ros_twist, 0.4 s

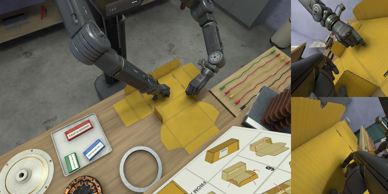R 488 -13 3, 17 0 -99, 5 100 1, 34, tips 13 8 92, 13 72 93, 5 37 62, -8 34 56, -18 33 50. L 582 102 56, 29 -24 -93, 5 97 -24, 19, tips 14 -17 91, 14 -60 91, 5 -37 62, -8 -34 55, -18 -33 50. Base. Camera 762 -368 778, -36 32 -88, 57 82 6

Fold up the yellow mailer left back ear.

right_twist: {linear: {x: 0.000, y: 0.000, z: 0.000}, angular: {x: 0.00, y: 0.00, z: 0.00}}
right_gripper: {position: 0.031}
right_thumb: {thumb_x: 0.000, thumb_y: 0.000, thumb_z: 0.000}
right_index: {index_x: 0.000, index_y: 0.000, index_z: 0.000}
right_middle: {middle_x: 0.000, middle_y: 0.000, middle_z: 0.000}
right_ring: {ring_x: 0.000, ring_y: 0.000, ring_z: 0.000}
right_little: {little_x: 0.000, little_y: 0.000, little_z: 0.000}
left_twist: {linear: {x: 0.007, y: 0.028, z: -0.018}, angular: {x: 0.32, y: 0.11, z: 0.08}}
left_gripper: {position: 0.011}
left_thumb: {thumb_x: 0.002, thumb_y: -0.013, thumb_z: 0.001}
left_index: {index_x: 0.004, index_y: 0.014, index_z: 0.000}
left_middle: {middle_x: 0.000, middle_y: 0.000, middle_z: 0.000}
left_ring: {ring_x: 0.000, ring_y: 0.000, ring_z: 0.000}
left_little: {little_x: 0.000, little_y: 0.000, little_z: 0.000}
cmd_vel: {linear: {x: 0.000, y: 0.000}, angular: {z: 0.000}}
